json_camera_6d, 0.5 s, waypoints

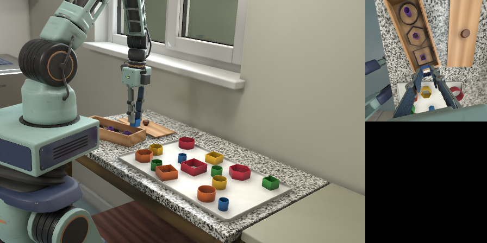R -175 -20 1495, -7 95 30, 56 -21 80, 27. Base. Camera 557, 6 -95 -31
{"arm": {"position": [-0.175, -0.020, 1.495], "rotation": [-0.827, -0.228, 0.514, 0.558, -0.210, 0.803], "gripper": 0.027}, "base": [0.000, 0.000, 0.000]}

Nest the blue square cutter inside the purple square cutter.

{"arm": {"position": [-0.206, -0.011, 1.515], "rotation": [-0.855, -0.215, 0.472, 0.514, -0.230, 0.826], "gripper": 0.023}, "base": [0.000, 0.000, 0.000]}
